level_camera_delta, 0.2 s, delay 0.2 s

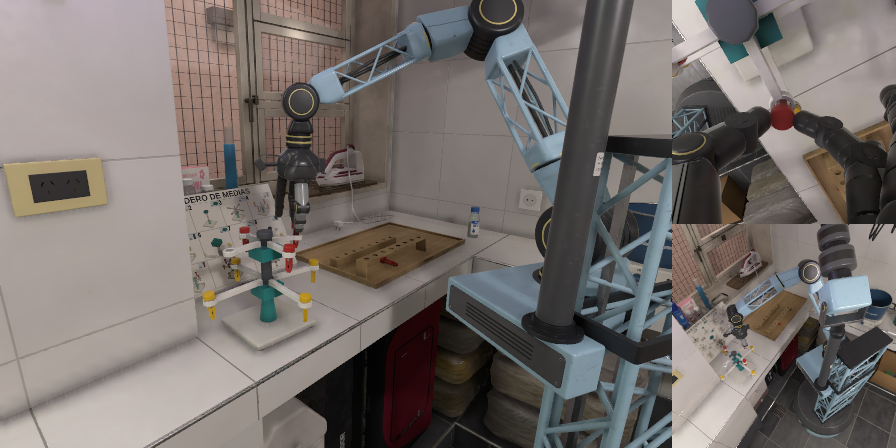R -94 250 921, -4 100 2, -28 -3 96, 19, tips 0 -24 176, 30 95 177, 0 18 177, -30 94 177. Base. Camera 503, 0 27 96, 100 -1 0

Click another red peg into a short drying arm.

R499519500500500500485t500516494i500500500m500476489r500500500 B500500500
